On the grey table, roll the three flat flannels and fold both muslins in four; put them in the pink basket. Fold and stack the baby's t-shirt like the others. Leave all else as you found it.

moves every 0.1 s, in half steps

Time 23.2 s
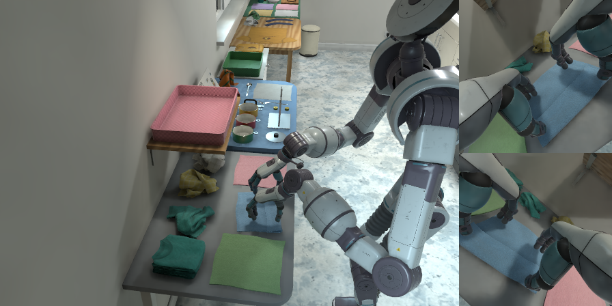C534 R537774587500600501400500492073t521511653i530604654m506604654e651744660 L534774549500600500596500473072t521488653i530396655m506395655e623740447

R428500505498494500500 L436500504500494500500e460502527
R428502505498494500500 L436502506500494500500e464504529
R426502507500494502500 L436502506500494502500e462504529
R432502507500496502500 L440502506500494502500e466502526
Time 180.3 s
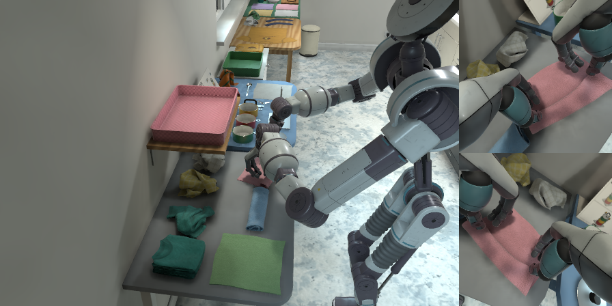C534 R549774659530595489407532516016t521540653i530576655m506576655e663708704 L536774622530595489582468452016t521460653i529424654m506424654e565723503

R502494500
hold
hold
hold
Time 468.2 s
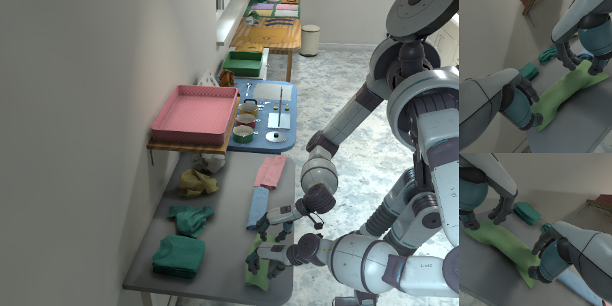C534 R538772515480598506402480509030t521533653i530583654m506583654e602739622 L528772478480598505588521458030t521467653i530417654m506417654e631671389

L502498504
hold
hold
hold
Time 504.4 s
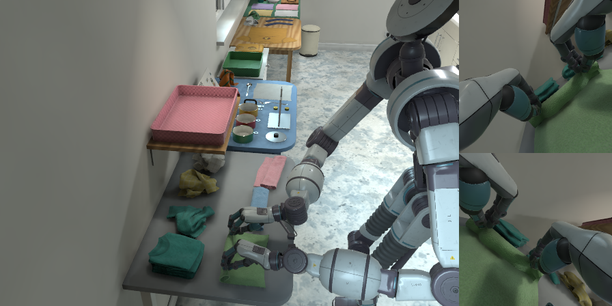C534 R504773525435575509424435493000t522550654i530563655m505563656e603738629 L498774487435576509571564472000t522450654i530437655m506437655e656732431

R520508497500500502500 L518508497
R518506499 L518508497500500502500
R514508497 L514508499
R510510499500500498500 L512510499500500498500
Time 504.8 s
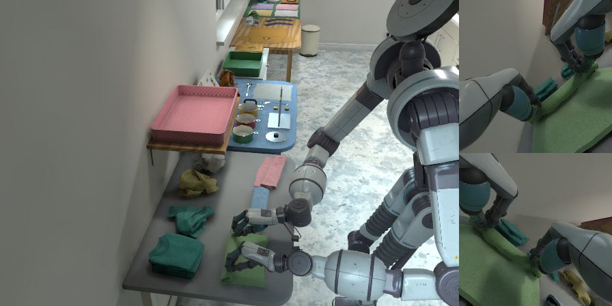C534 R507775524434575509425435493000t522550654i530563655m505563656e605739630 L502775486434575509570565472000t522450654i530437655m506437655e660733433

R510510499500500496500 L510510499500500496500
R510510499500500496500 L508508497500500494500
L506508500
R502502498500500498500
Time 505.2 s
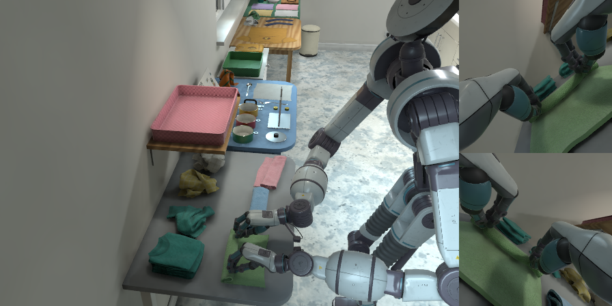C534 R509776524436576509423436493000t522550654i530563655m505563656e606740630 L503777486436577509572563472000t522450654i530437655m506437655e661731431

R500500500
hold
hold
hold
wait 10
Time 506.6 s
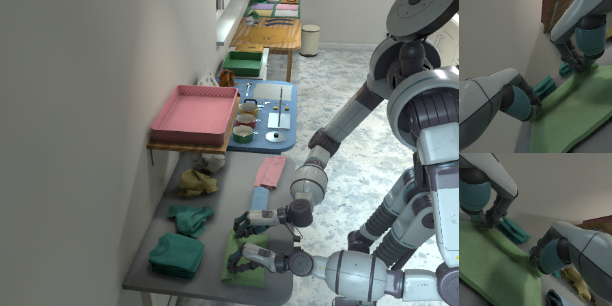C534 R509776524436577509423437493000t522550654i530563655m505563656e606740630 L503777486437577509572563472000t522450654i530437655m506437655e661731431

R500502500500500494500 L502500500500500494500
R502502500499500486500 L502502500499500486500
R502502498497500482500 L500500500497500484500
R502502498497500482500 L502502500497500482500
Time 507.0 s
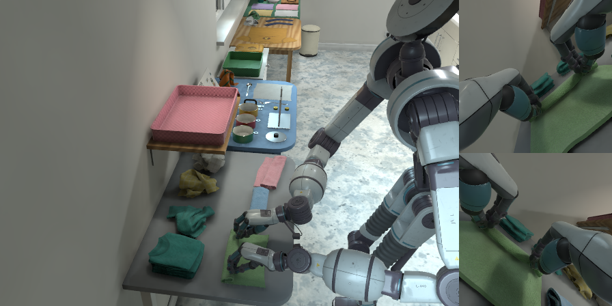C534 R509777524444582508417444494000t522550654i530563655m505563655e606740629 L504778486443582508578556472000t522450654i530437655m506437655e656727425

R502502500497500480500e490494501 L500502500497500480500
R500500500497500480500 L498500498498500478500
R498500500496500478500 L498500500498500478500
R498502500496500478500 L500500500496500478500
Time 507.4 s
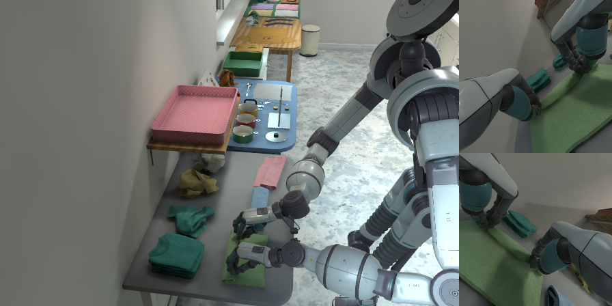C534 R510778524456590506410456495000t522550654i530563655m505563655e604739629 L504778486456589506585544471000t522450654i530437655m506437655e646717415

R500498500499500486500
Rm501495498 L500498500500500494500
hold
hold
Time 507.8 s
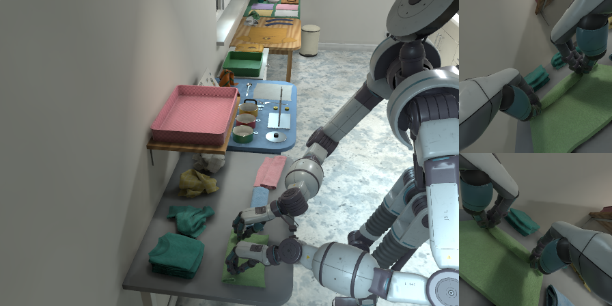C534 R510778524460591506409460495000t522550654i530563655m505563656e604738629 L504778486460591506587540471000t522450654i530437655m506437655e641713411

hold
hold
R496502502 L500502498
R496502502 L500502498
hold
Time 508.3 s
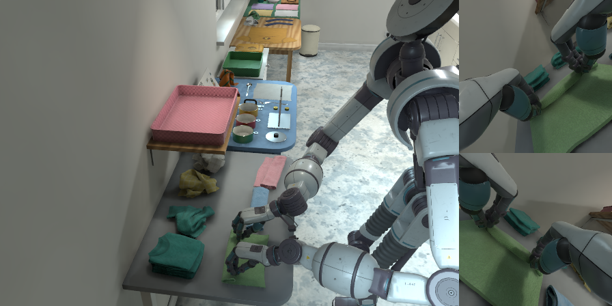C534 R510778524460591506409460495000t522550654i530563655m505563656e603738629 L504778486460591506587540471000t522450654i530437655m506437655e641713411

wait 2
Rt500510497i499496498 Lt501491497i500505498m500504498
Rt500503498i499501499m501501498 Lt500497498i500500499m500499498
Rt500495500i500509501m500509499 Lt500505499i500489501m500491499
Rt500490500i500513502m500512500 Lt500509500i500487501m500489500
Rt500490500i500509500m500510500 Lt500509501m500490501
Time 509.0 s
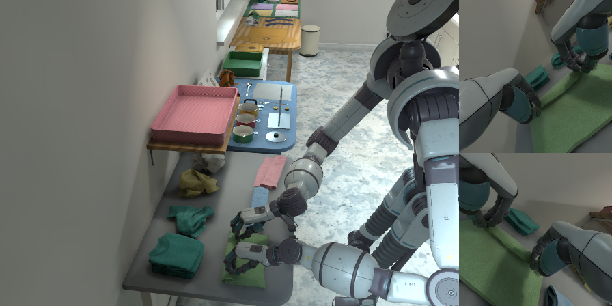C534 R510778524460591506409460495005t522546653i530572655m505571655e603738629 L504778486460591506587540471005t521454653i530428655m506429654e641713411

Rt500495500 Li500497499m500496500
Rm500501499 Lt500502500
hold
hold
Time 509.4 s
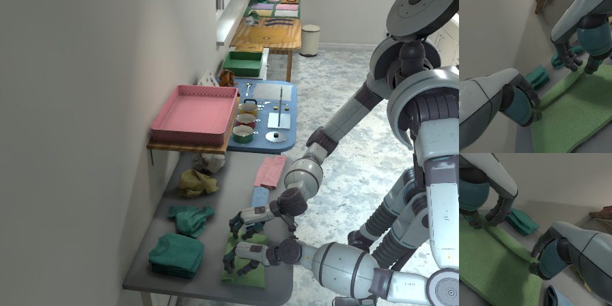C534 R510778524460591506409460495014t522541653i530575654m506575654e603738629 L504778486460591506587540471014t521459653i530425654m506425654e641713411

hold
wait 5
R502498500499500492500 L500498502499500492500
R504496500497500484500 L502498500497500484500e456458471
R502494498497500480500 L500496498497500480500
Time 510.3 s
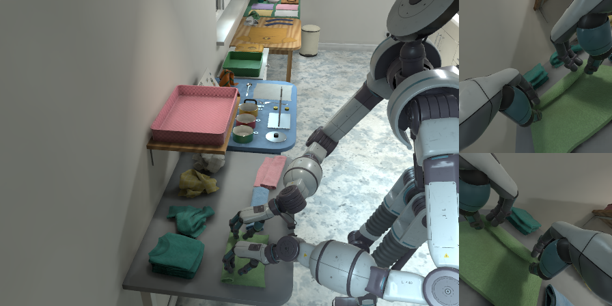C534 R510778524466594505406466496014t522541653i530575654m506575654e603738629 L505778486466594504589534470014t521459653i530425654m506425654e638710409

R502498500497502480500 L502498498497500480500
R502498500496500478500e484494495 L502498500498500478500
R504498500496500478500 L502496500498500478500
R500498500496500478500 L500498500496502478500
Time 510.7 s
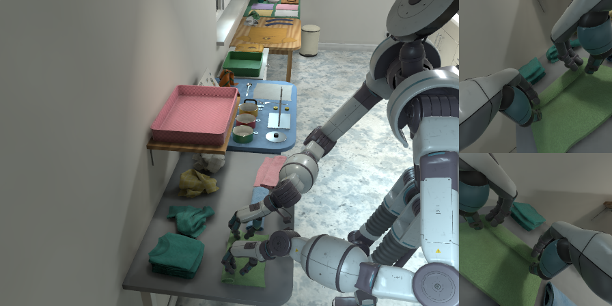C534 R512778524480598503402480497014t522541653i530575654m506575654e600737628 L506778485480598503593520470014t521459653i530425654m506425654e628702404

R500500498497500480500 L500498500496502478500
R500498500499500486500 L500498500499500486500
hold
R502500500
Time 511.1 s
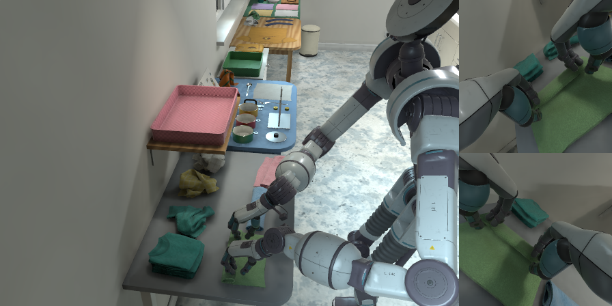C534 R512778524488599502401488497014t522541653i530575654m506575654e599736627 L506778485488599502594512469014t521459653i530425654m506425654e622698403

hold
hold
hold
R498500500
